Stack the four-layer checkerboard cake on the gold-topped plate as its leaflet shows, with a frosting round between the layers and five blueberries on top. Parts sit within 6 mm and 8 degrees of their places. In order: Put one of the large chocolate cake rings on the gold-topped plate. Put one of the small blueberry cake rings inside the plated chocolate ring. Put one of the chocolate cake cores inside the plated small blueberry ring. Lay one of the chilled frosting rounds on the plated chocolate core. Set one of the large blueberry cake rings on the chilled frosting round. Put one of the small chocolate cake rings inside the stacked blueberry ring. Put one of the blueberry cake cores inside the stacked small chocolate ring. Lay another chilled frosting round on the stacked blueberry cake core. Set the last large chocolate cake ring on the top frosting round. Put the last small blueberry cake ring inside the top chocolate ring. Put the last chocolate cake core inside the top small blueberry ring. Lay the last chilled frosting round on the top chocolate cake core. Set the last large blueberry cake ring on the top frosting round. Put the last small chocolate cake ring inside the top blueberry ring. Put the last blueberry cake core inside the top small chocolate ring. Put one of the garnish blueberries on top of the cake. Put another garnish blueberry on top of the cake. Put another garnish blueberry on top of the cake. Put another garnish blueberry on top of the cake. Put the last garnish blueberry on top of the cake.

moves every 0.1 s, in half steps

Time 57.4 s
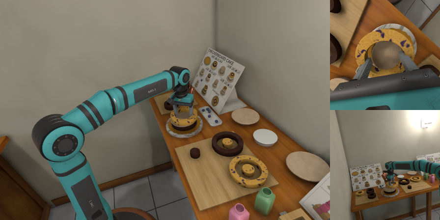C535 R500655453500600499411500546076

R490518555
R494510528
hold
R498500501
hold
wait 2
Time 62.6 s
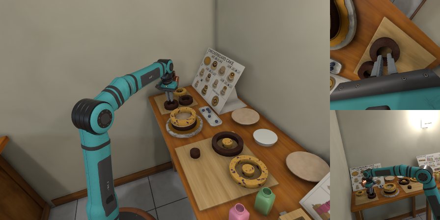C535 R482663509500600500411500546013

R502526495
R502540495
R501540497
R499534498
R499524498
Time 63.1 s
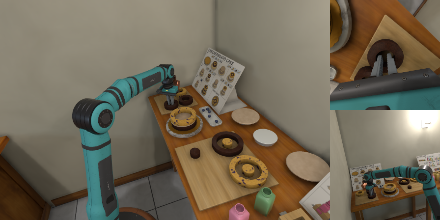C535 R483671509500600500411500546013

R499512498
R499506498500500500516
hold
hold
R501498497
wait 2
R500478496
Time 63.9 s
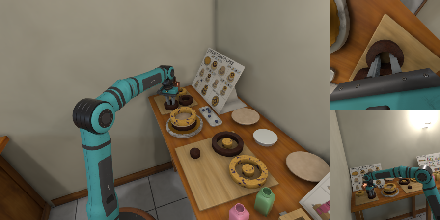C535 R483673509500600500411500546026

R501454493
R503428485
R505416475
R508424469
R511438465
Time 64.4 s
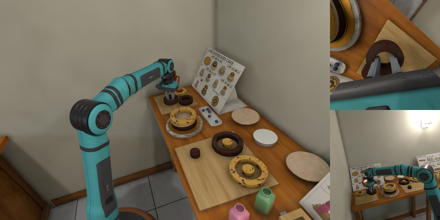C535 R484660505500600500411500546026

R514450457
R519452445
R524454424
R529456408
R533464395498500501500
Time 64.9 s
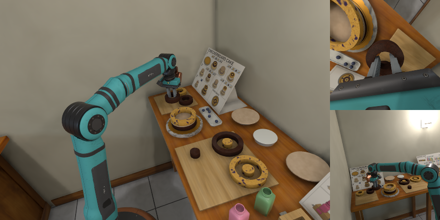C535 R488650493500600501411500546026

R537472388
R538486383
R537494381500500500500
R534506388
R531514400
